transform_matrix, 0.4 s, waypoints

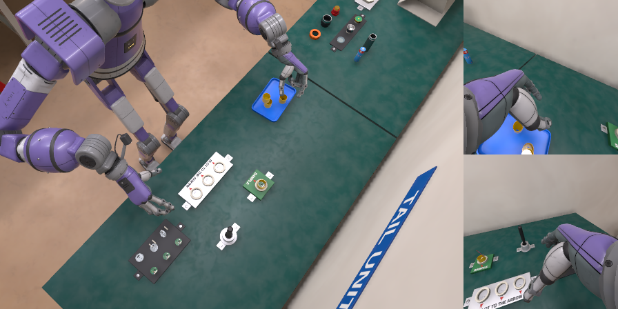R 434 -275 173, 32 52 -79, 85 -52 0, 96, tips 15 -12 123, 21 106 124, 4 106 125, -13 107 122. L 520 251 133, 32 -60 -74, -76 -63 18, 28, tips 15 -17 124, 15 -76 125, 7 -44 74, -10 -40 66. Base. Camera 722 -396 1128, -20 32 -93, 78 63 5
right matrix: 0.411 0.853 0.321 0.434 0.674 -0.521 0.523 -0.275 0.614 0.002 -0.789 0.173; gripper: 0.096; thumb: 0.015 -0.012 0.123; index: 0.021 0.106 0.124; middle: 0.004 0.106 0.125; ring: -0.013 0.107 0.122
left matrix: 0.569 -0.758 0.318 0.520 -0.501 -0.626 -0.598 0.251 0.653 0.181 -0.736 0.133; gripper: 0.028; thumb: 0.015 -0.017 0.124; index: 0.015 -0.076 0.125; middle: 0.007 -0.044 0.074; ring: -0.010 -0.040 0.066
base: 0.000 0.000 0.000

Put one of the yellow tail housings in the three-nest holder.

right matrix: 0.411 0.853 0.322 0.434 0.674 -0.522 0.523 -0.276 0.614 0.002 -0.789 0.173
left matrix: 0.557 -0.502 0.662 0.441 -0.325 -0.865 -0.382 0.236 0.764 -0.003 -0.645 0.079; thumb: 0.015 -0.018 0.124
